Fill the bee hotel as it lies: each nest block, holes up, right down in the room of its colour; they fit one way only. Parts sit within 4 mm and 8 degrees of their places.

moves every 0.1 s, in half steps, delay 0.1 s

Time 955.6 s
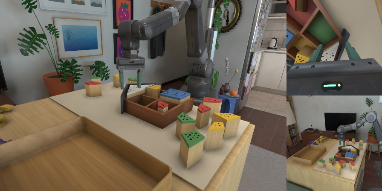C520 R483556438501600500405501467064e551458487

R406498585500462502500
R406498585500462502500
R408500582500462500500
R408498582500462500500
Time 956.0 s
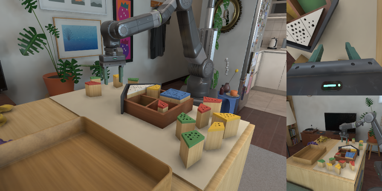C520 R459556459501600500421500439064e536463494

R408500582500462502500
R412510581500462502500
R419520576500466502500
R439526557500474502500
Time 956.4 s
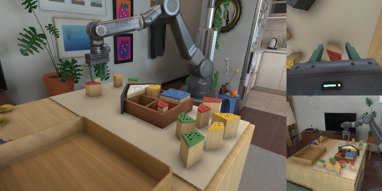C520 R439558476501600500441501419064e522472499

R463524535500484502500
R485512516500492502500
hold
hold
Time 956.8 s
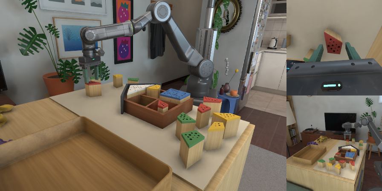C520 R431562482501600500450500413064e518475500

hold
R502500502
hold
hold
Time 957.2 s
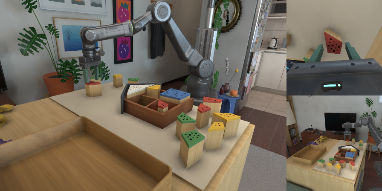C520 R431562482500600500450500413064e518475500

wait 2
R504516499
R504532499
R502528500
R502512500
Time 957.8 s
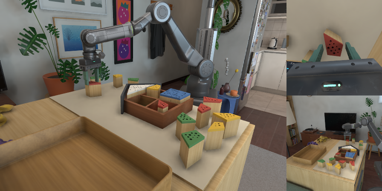C520 R431566482500600500450500413064e517476499

hold
R502500502
R502498502500500500460
R502498502500500500460
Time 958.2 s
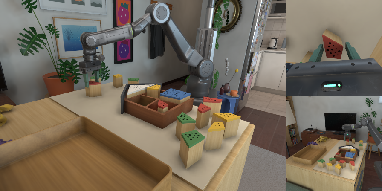C520 R431568482500600500450500413064e516477499

R502498502500500500460
hold
R502498502498500500460
R502498500498500500490
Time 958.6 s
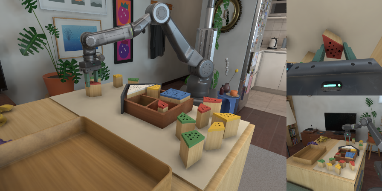C520 R431568482500600500450500413050e516477499

R502498500500500500490
R504498499500500500490
hold
hold
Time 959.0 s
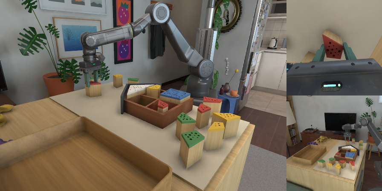C520 R431568482500600500450500413049e516477499

R502498502
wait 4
R502496502
hold
hold
R520472489500508502500
R541446474500518502500
R565424459500528500500
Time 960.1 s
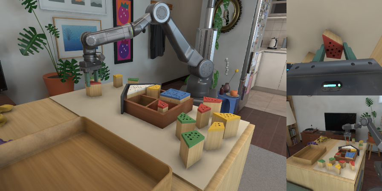C520 R432567481500600500448500415049e518475499

R577418450500536498500
R584418444500538500500
R589426441500540500500
R597444437500544500500
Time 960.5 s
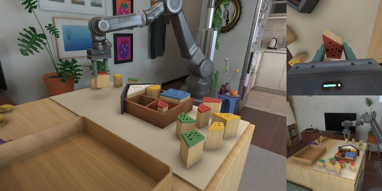C520 R448550471500600500429500430049e533464498

R602464432500548498500
R605480429500550498500
R607490429500550498500
R609496428500550500500
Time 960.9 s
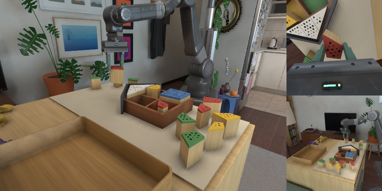C520 R469541457500600500409500459049e549455497

R609498428500550500500
R611498428498550498500
R609500428498550498500
R607506431500550500500
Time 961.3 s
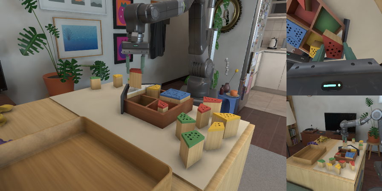C520 R496541439500600500400500500049e564451495

R604510432500548500500
R582516447500538498500
R556518465500526498500
R527510484498514498500
